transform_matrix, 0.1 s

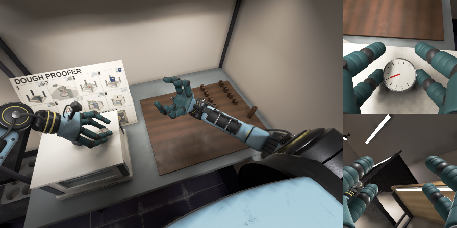R 401 -200 338, -3 66 75, 40 -68 61, 57, tips 18 -37 131, 19 36 131, -19 36 131, -19 -36 131. L 482 -2 201, -14 -73 -67, -98 19 0, 31, tips 19 24 131, 19 -24 131, -19 -26 131, -19 25 131. Base. Head -32 52. Camera 118 -40 659, 53 -32 -79, -52 -85 0
right matrix: -0.917 0.397 -0.031 0.401 -0.318 -0.682 0.659 -0.200 0.241 0.614 0.752 0.338; gripper: 0.057; thumb: 0.018 -0.037 0.131; index: 0.019 0.036 0.131; middle: -0.019 0.036 0.131; ring: -0.019 -0.036 0.131
left matrix: -0.125 -0.983 -0.138 0.482 -0.658 0.186 -0.730 -0.002 0.743 -0.001 -0.670 0.201; gripper: 0.031; thumb: 0.019 0.024 0.131; index: 0.019 -0.024 0.131; middle: -0.019 -0.026 0.131; ring: -0.019 0.025 0.131
base: 0.000 0.000 0.000
head: -0.551 0.901

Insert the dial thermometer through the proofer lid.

right matrix: -0.917 0.397 -0.031 0.401 -0.317 -0.681 0.660 -0.200 0.241 0.615 0.751 0.338; thumb: 0.018 -0.036 0.131; index: 0.019 0.036 0.130
left matrix: -0.125 -0.983 -0.137 0.482 -0.659 0.186 -0.729 -0.002 0.742 -0.001 -0.671 0.195; middle: -0.019 0.013 0.113; ring: -0.019 -0.011 0.114
head: -0.549 0.901
